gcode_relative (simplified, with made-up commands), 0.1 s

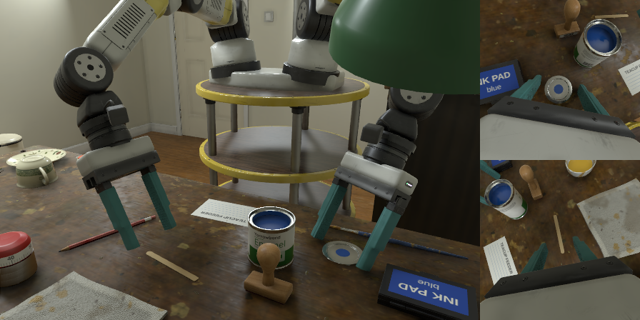R 784 121 767, 7 49 -87, 99 -15 0, 61. L 635 384 737, 43 -25 -87, -50 -87 0, 88. Camera 1128 484 1057, -81 -47 -34, -50 87 -1

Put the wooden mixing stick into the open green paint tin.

T1 G91 G1 X-0.3 Y0.0 Z-5.1 A0.0 B0.0 C0.0 S30.0
T2 G91 G1 X-0.2 Y0.3 Z8.7
